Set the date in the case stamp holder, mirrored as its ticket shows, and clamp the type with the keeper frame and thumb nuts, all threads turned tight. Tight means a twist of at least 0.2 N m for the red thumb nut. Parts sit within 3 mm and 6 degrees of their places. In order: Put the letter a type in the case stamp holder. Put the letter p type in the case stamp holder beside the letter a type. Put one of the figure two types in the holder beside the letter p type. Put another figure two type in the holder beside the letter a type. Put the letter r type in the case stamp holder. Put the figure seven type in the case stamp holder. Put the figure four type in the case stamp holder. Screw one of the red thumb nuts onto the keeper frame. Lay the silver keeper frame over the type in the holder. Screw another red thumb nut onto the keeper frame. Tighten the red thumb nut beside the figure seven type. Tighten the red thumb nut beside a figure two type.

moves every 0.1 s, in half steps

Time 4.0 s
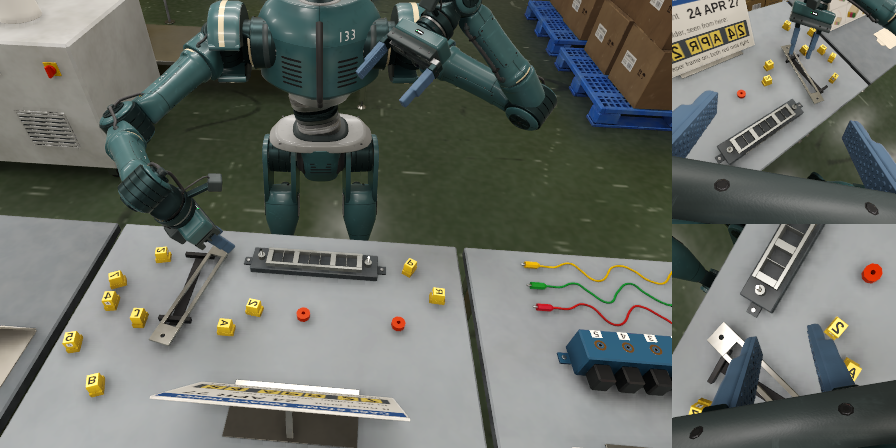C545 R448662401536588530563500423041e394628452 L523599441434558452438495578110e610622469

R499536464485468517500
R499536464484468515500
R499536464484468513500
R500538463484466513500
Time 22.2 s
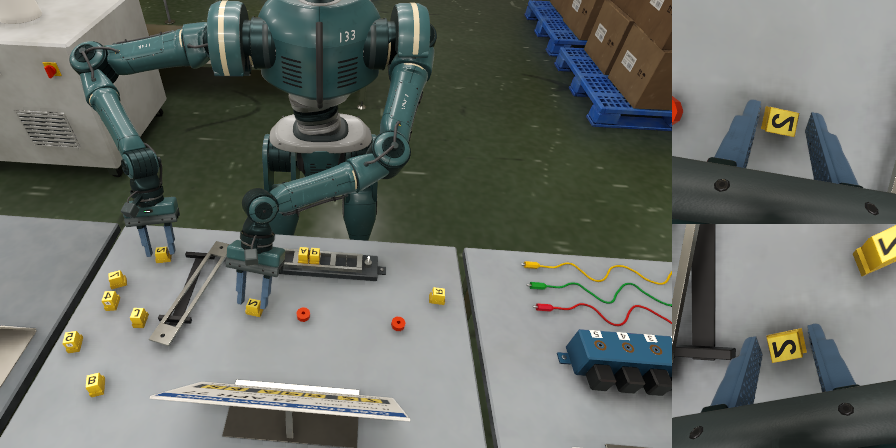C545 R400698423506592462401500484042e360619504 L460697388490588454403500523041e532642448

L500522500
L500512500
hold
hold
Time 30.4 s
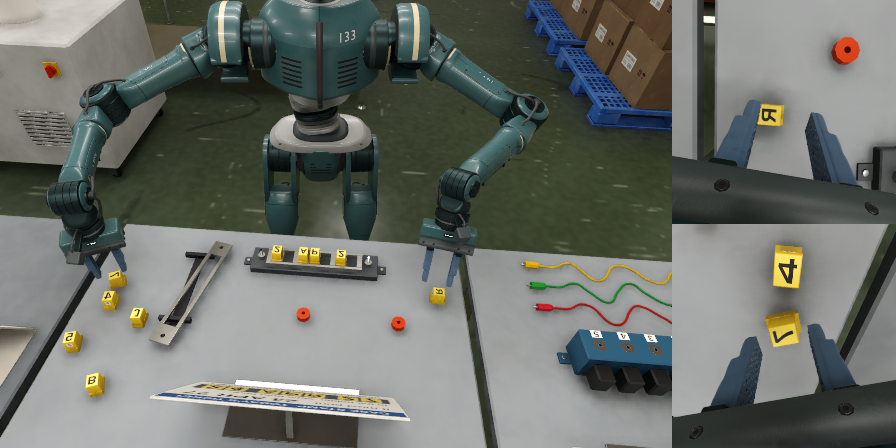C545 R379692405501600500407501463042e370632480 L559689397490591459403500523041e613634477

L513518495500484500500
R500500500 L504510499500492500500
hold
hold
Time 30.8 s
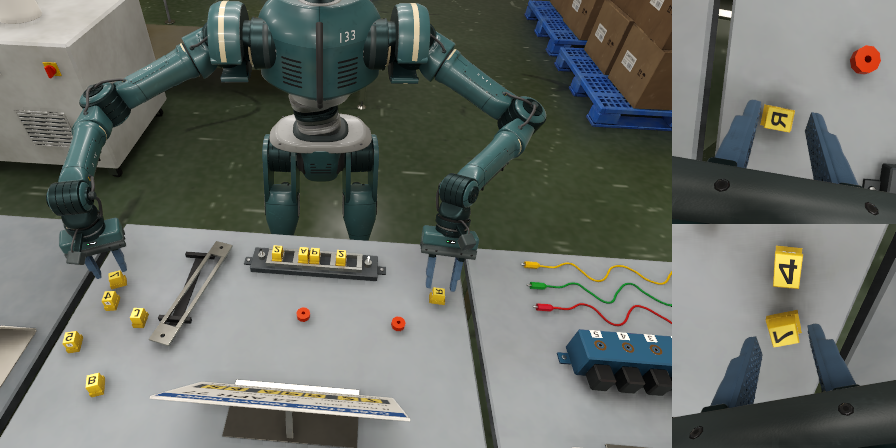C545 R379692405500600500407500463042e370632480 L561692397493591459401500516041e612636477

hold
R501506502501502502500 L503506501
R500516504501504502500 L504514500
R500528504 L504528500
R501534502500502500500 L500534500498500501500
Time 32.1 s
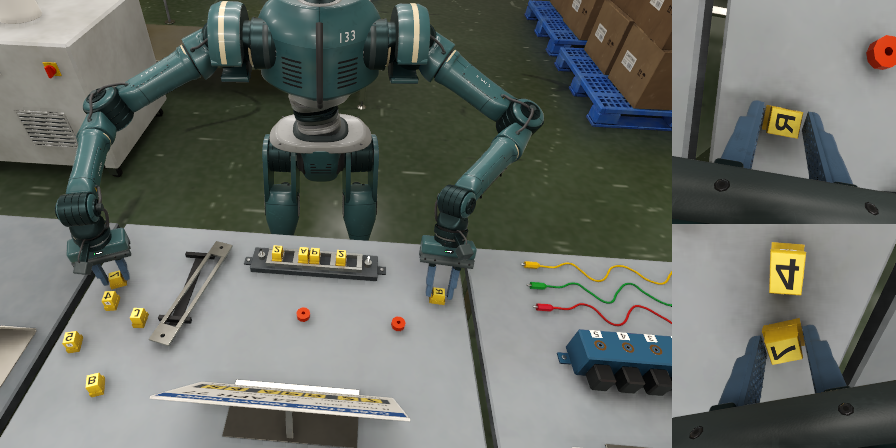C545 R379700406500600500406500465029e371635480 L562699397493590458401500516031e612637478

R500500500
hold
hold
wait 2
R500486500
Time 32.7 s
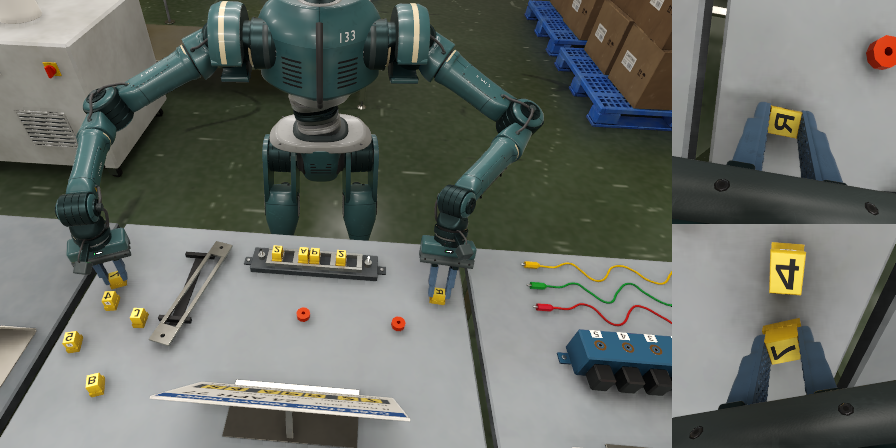C545 R379700406500600500406500465025e371635480 L562699397493590458401500516025e612637478

R502466499500502500500
R508440499500510500500
R520424501500522500500
R543422505500532500500
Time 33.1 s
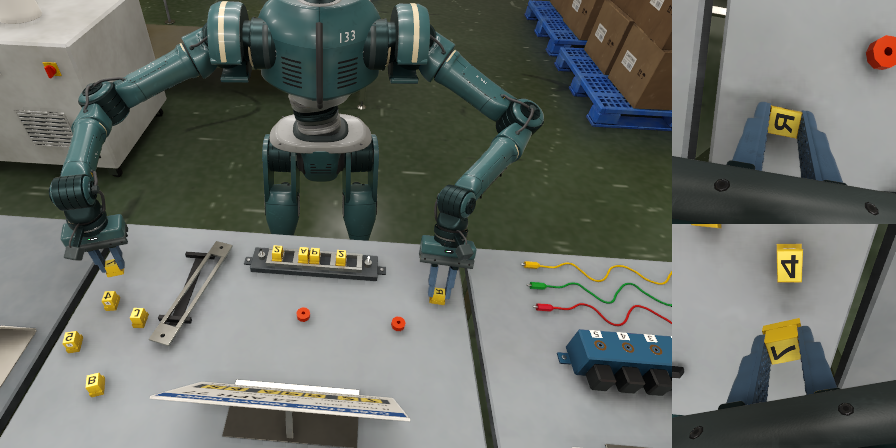C545 R382687406499600500403499475025e370632480 L562699397493590458401500516025e612637478

R565438506500536500500
R583460508500538500500
R594480510502540499500
R599492510502542499500
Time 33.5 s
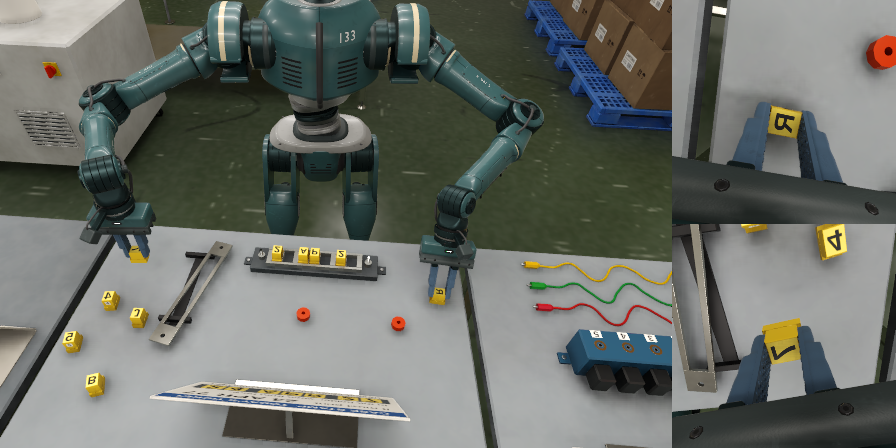C545 R400679408500600500400500502025e371632478 L562699397493590458401500516025e612637478

R601498509500540500500
R599500510500540500500
R599502510500540500500
R598502508499542498500
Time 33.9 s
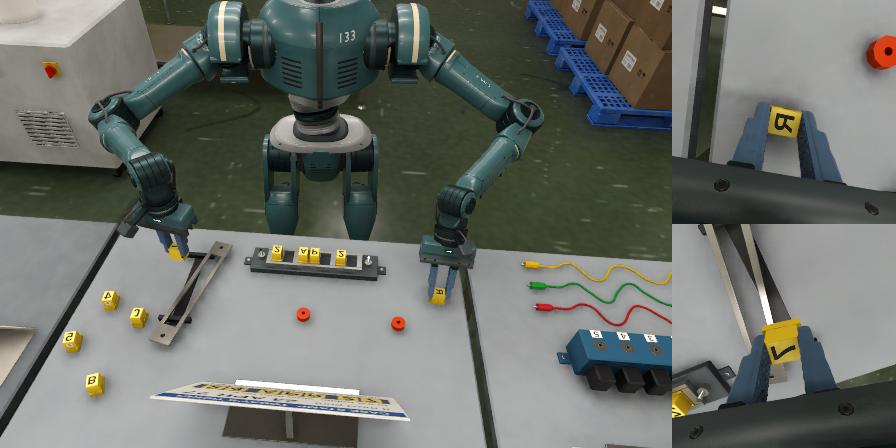C545 R420679410499600500405499531025e377636471 L562699397493590458401500516025e612637478

R598500508499540498500
R598500508500540500500e541508458
R601500509500540500500e544502454
R601500509500542500500e546496454
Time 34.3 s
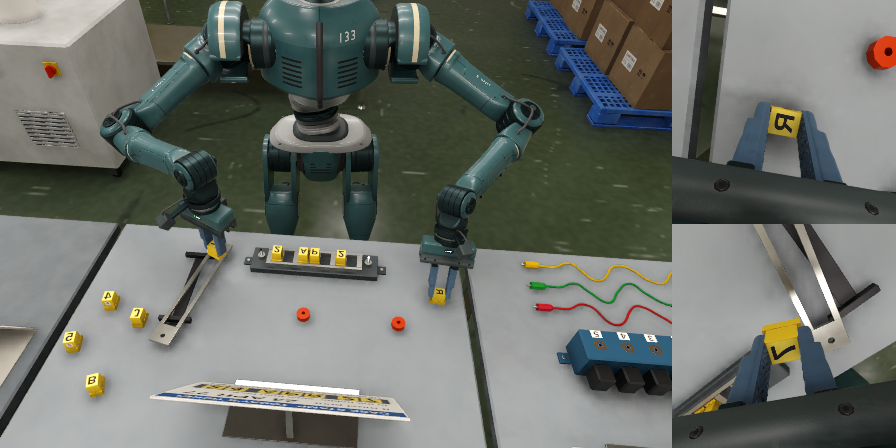C545 R441679412499600500417500556025e386639463 L562699397493590458401500516025e612637478

R601500509502542499500e551500454
R600500508501540497500e555496454
R598500508500540500500e558492455
R596500509500540500500e560488457
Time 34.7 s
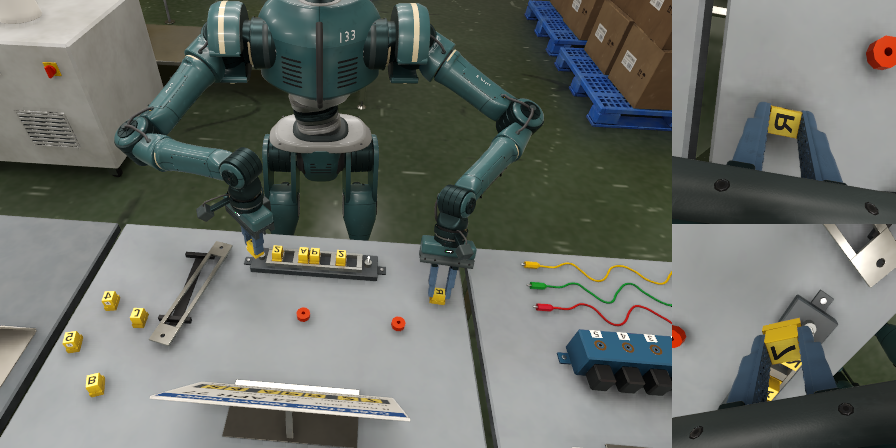C545 R462679414499600500437499578025e397638453 L562699397493590458401500516025e612637478

R599500510500542500500e565490459
R599500510499542498500e574500464
R598500508500540500500
R598500508500540500500
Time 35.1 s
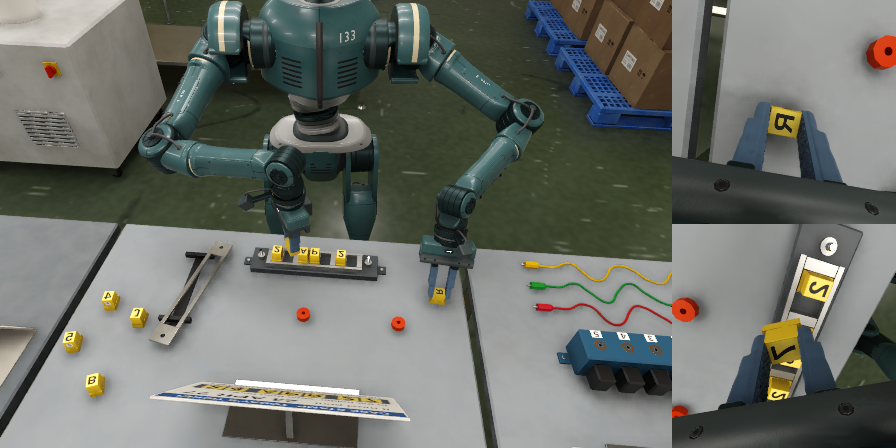C545 R482679416499600501462499592025e412638446 L562699397493591458401500516025e612637478

R598500508500540500500
R599500510499540498500
R598502508497540499500
R594510508500538500500
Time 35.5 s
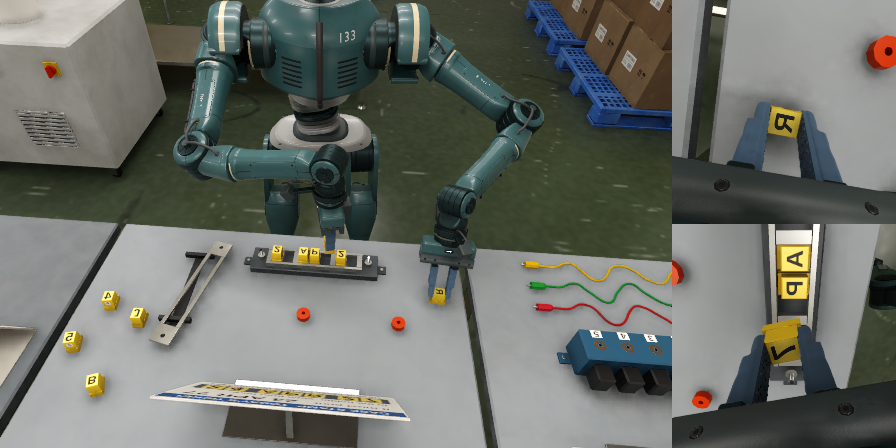C545 R500680417500600500486500599025e431639443 L562699397493591458401500516025e612637478

R583518508500536500500
R561524506500528500500
R533524502499518498500
R513516499499508498500
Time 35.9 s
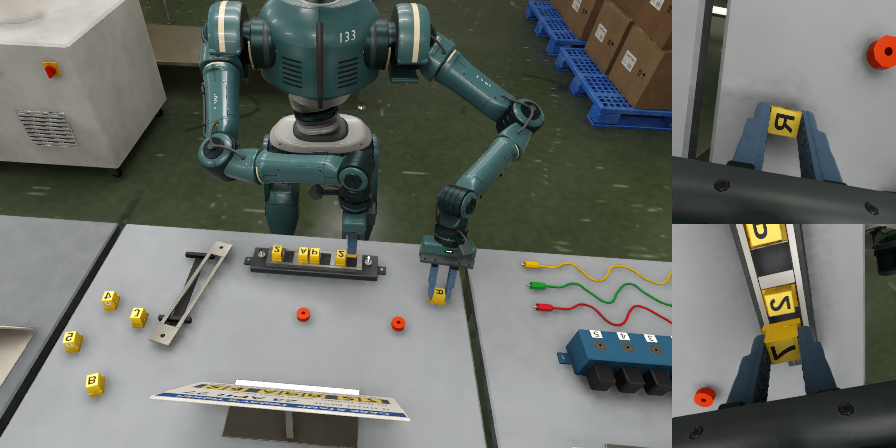C545 R513684418500600500507500600025e443641443 L562699397493590458401500516025e612637478

hold
hold
hold
R497510503500502500500
R497520503
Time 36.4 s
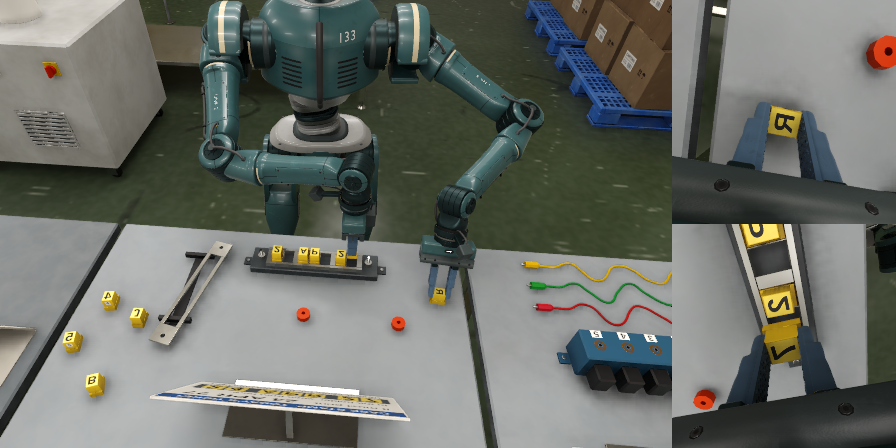C545 R513686419500600500509500600025e443642444 L562699397493590458401500516025e612637478

R499530503
R500534500
R500530500
R500522500
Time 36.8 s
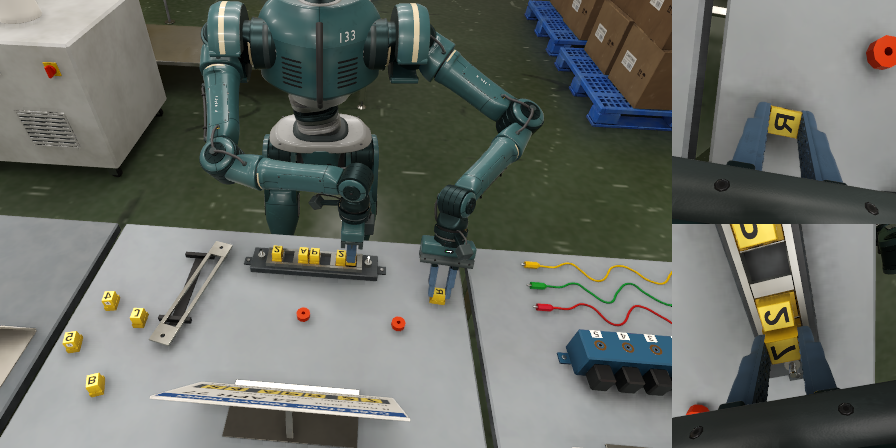C545 R513692419500600500509500600025e443644445 L562699397493591458401500516025e612637478

R500518500
R498516501501500502513
hold
R498504501
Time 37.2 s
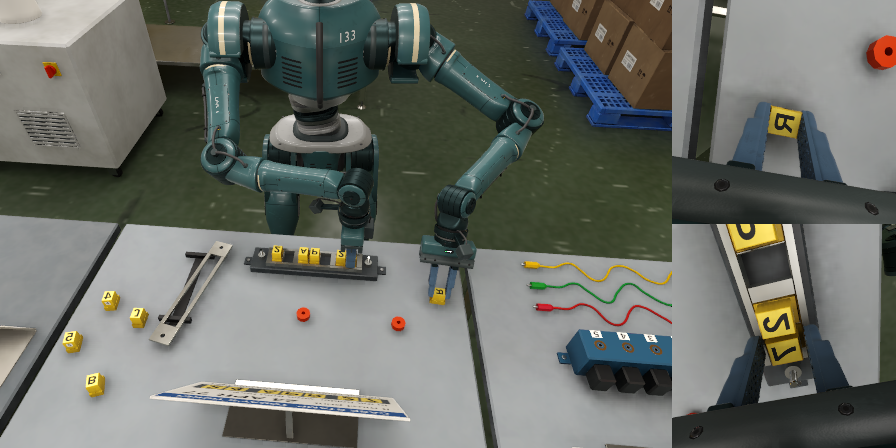C545 R513695419499600501509500600038e443645446 L562699397493590458401500516025e612637478

hold
hold
hold
R500484500 L500488500
R499468498 L500470500
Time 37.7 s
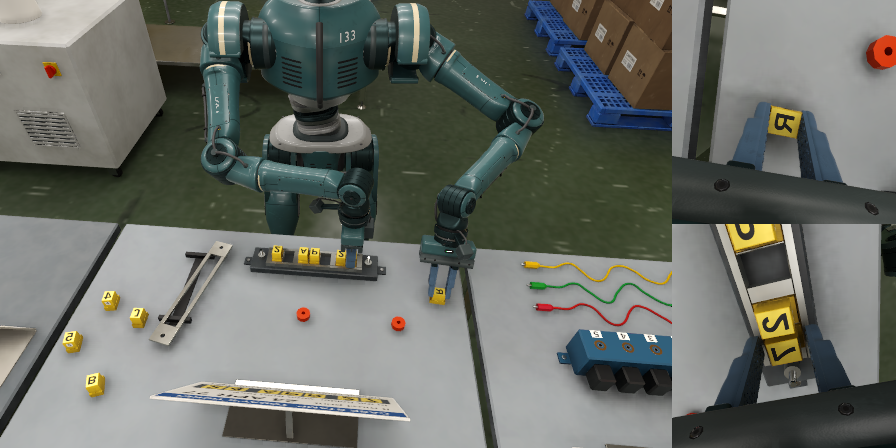C545 R513694419499600501509500600038e443645445 L562699397493591458401500516025e612637478

R492452497 L496450501500510500500
R479446496499500503504 L489436504500522500500
R442458489500498506500 L476436510500532500500
R409478482501496508500 L465444514500536500500
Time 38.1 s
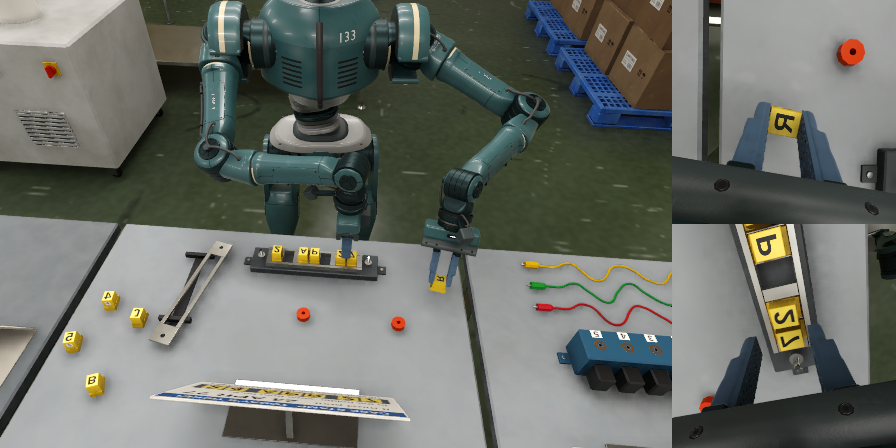C545 R510685418498600500508500600042e439641443 L560688397489590459403500526025e614633478

R388494478502496510500 L454460519499538498500
R383500478500496511500 L444468520500538500500
R385500477501496513500 L440482522500538500500
R385500477501496513500 L438490523500538500500
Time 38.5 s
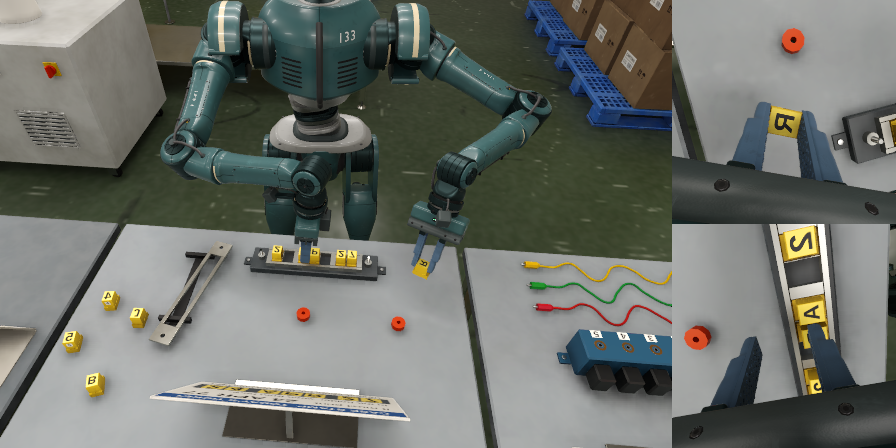C545 R484683413490600500505500600042e422640444 L549680402477590464415500553025e613631476

R385500477501496513500 L437498525500538500500
R383500476501496513500 L435498526500538500500
R383500476501496513500 L435500526500538500500
R385500477500496511500 L436500523500538500500
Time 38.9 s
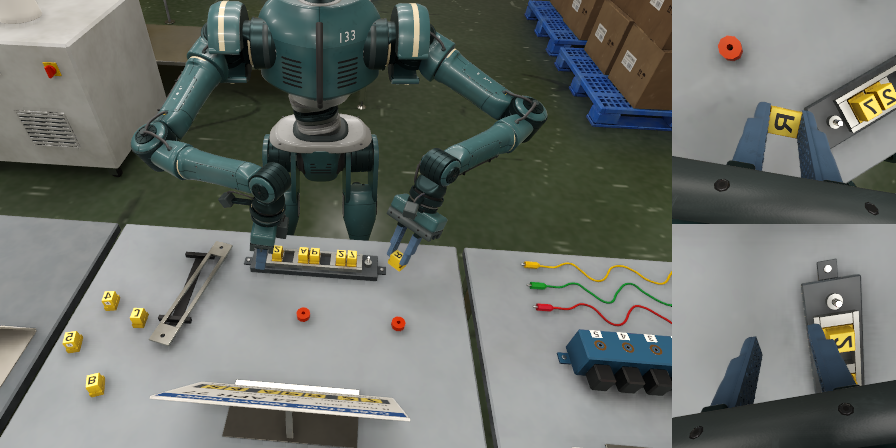C545 R460683408482598500502500600042e407637448 L535680407469590471433500574025e609633472

R385500477500496511500 L436500523500538500500
R383500476500496511500 L437500525500538500500
R385500477501496513500 L437500525502538499500
R385500477501496513500 L437500525502538499500
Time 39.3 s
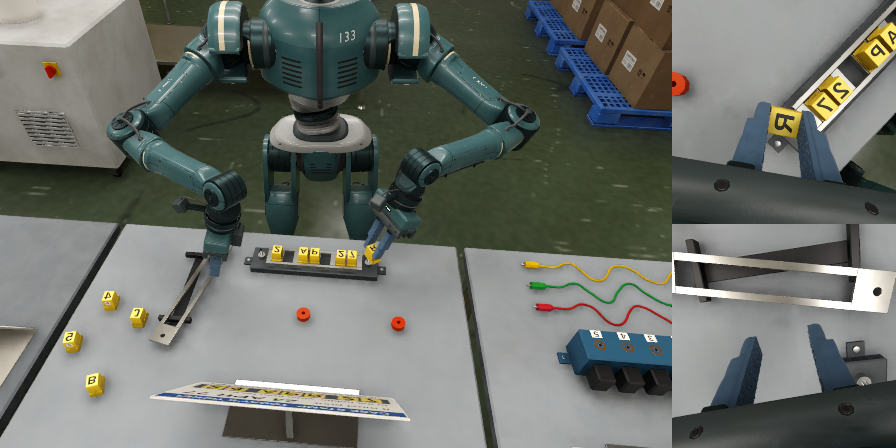C545 R436683403474597500499500600042e394633453 L522680412462591481456500590025e604634466

R387500476500496511500 L437500525500536500500
R385500477500498511500 L437500525498536501500
R387500476500496511500 L436500523500538500500
R385500477498496512500 L438502523500538500500
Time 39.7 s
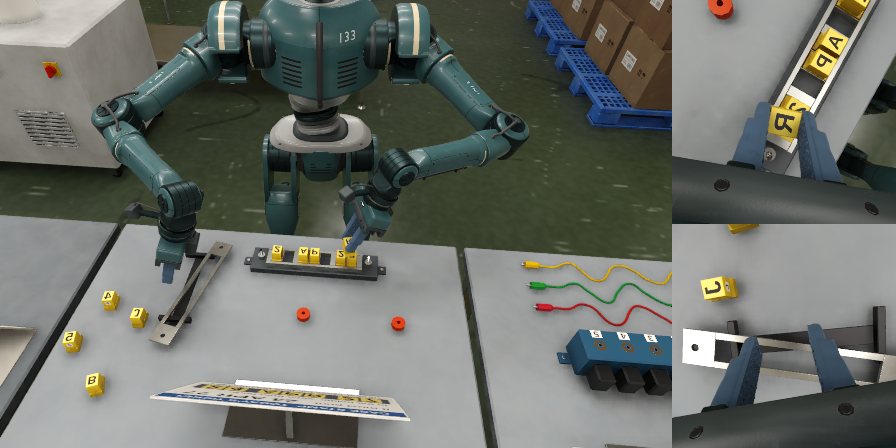C545 R412683398467594499497499600042e385629459 L509680417459591492482500598025e596636459

R387500476498496512500 L442510523500536500500
R388502478498496512500 L450518520500532500500
R394514478498496512500 L465520514500524500500
R406528481500496511500 L481518507500514500500
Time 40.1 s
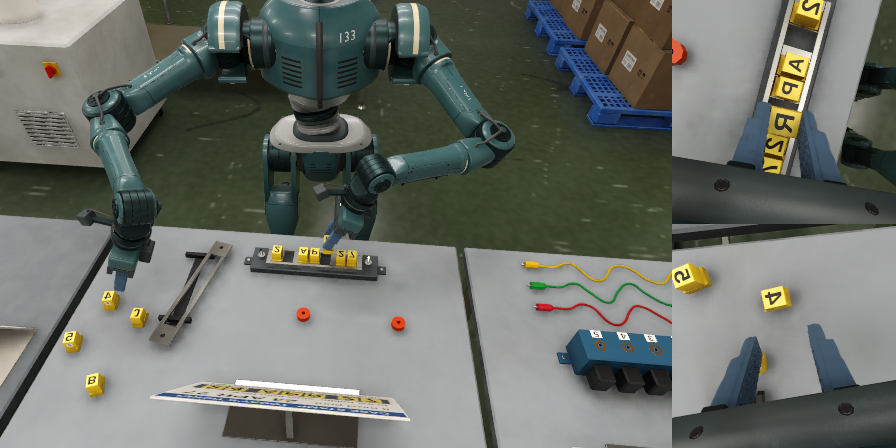C545 R392684394461592498494500600042e380627463 L499682421458591501503500600025e588638455

R435536487499498509500 L493510503500508500500
R465532493
R488518496499498503500
R497506499
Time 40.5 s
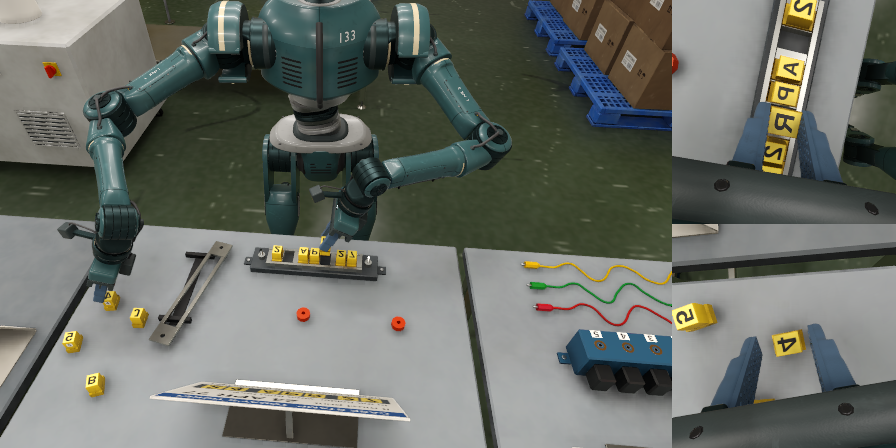C545 R380690392456590497493500600042e380629464 L497684421458591503508500600025e587639454

hold
hold
R503508501500502500500 L500510500501498502500
R503516501499504498500 L500522500
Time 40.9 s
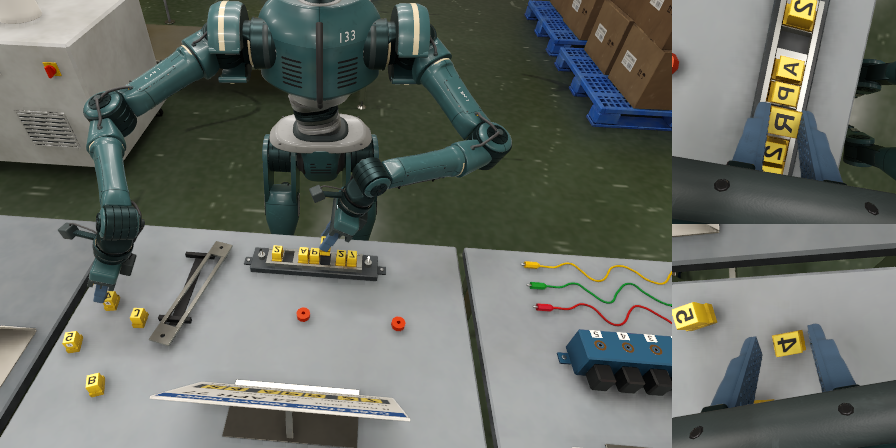C545 R380691392456590497493500600042e380629464 L497684421458591503508500600025e587639455

R503528501 L500534500
R500534500500502500500 L500536500
R500532500 L500532500
R500520500 L500524500
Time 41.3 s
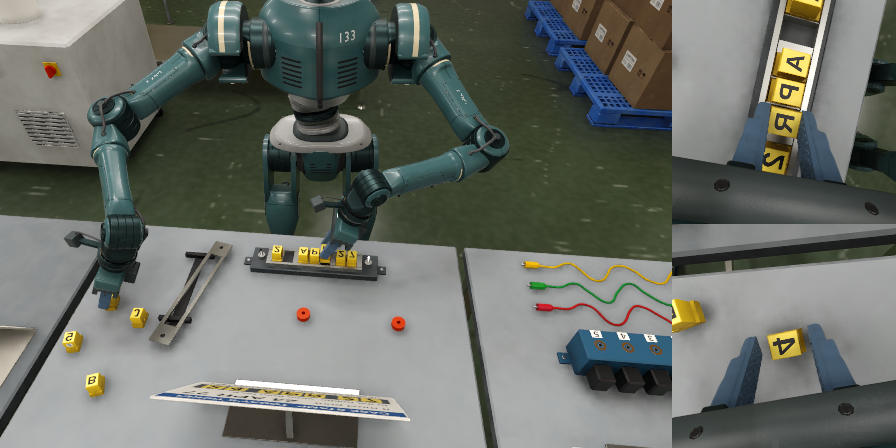C545 R380697392456590498494500600042e382632463 L498691421457590503507500600025e587642456

R500510500 L500518500
L500516500
L500510500
hold
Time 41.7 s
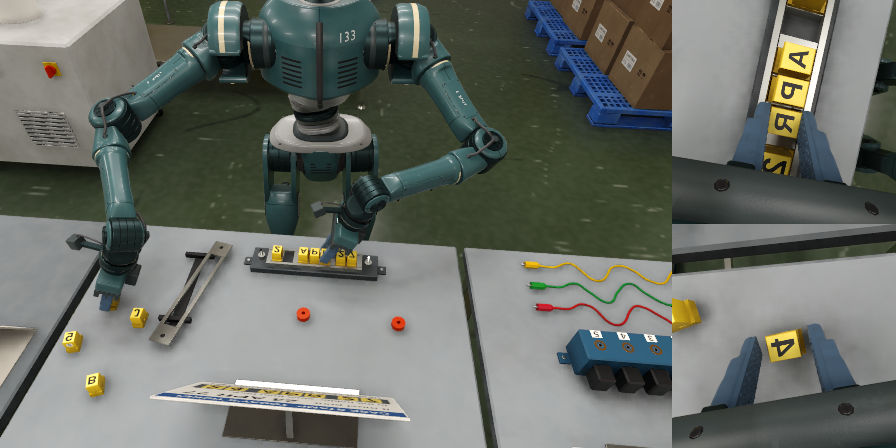C545 R380698392456590497494500600042e382632463 L497694421457590503507500600025e586643456

hold
R500500500500500500460 L500502500500500500513
R500500500500500500460
R500500500500500500460
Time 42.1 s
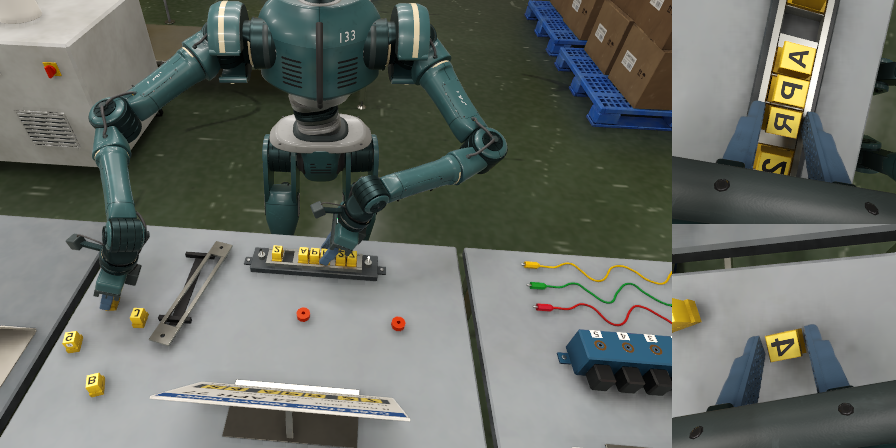C545 R380698392456590497494500600032e382632463 L497695421457590503507500600038e586643457

hold
hold
hold
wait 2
R500484500 L500484500e504486494
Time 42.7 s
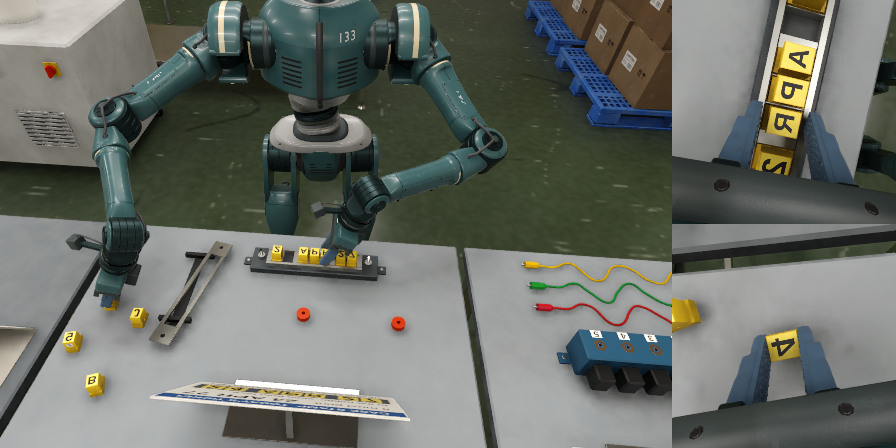C545 R380698392456590497494500600025e382632463 L497695421457590503507500600038e586643457

R502468499500498500500 L502468499
R504454500500486500500 L508454493499494498500
R508448503500474500500 L514452486501488497507
R515448505500464500500 L523462476500478494500
